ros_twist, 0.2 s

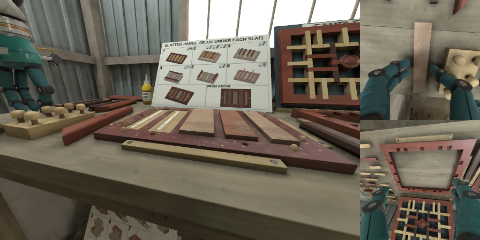R 370 -371 203, 29 -17 -94, 2 98 -17, 126, tips 0 -75 146, 12 74 147, -12 74 147. L 376 438 38, 1 3 -100, 1 -100 -3, 41, tips 0 30 146, 12 -28 147, -12 -28 147. Base. Head 14 17. Camera 181 23 94, 93 23 -30, 25 -97 0

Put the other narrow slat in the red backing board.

right_twist: {linear: {x: 0.000, y: 0.000, z: 0.000}, angular: {x: 0.00, y: 0.00, z: 0.00}}
right_gripper: {position: 0.126}
right_thumb: {thumb_x: 0.000, thumb_y: 0.000, thumb_z: 0.000}
right_index: {index_x: 0.000, index_y: 0.000, index_z: 0.000}
right_middle: {middle_x: 0.000, middle_y: 0.000, middle_z: 0.000}
left_twist: {linear: {x: 0.004, y: -0.008, z: -0.064}, angular: {x: 0.00, y: 0.00, z: 0.00}}
left_gripper: {position: 0.042}
left_thumb: {thumb_x: 0.000, thumb_y: 0.000, thumb_z: 0.000}
left_index: {index_x: 0.000, index_y: 0.000, index_z: 0.000}
left_middle: {middle_x: 0.000, middle_y: 0.000, middle_z: 0.000}
cmd_vel: {linear: {x: 0.000, y: 0.000}, angular: {z: 0.00}}
head: {pan: 0.00, tilt: 0.00}
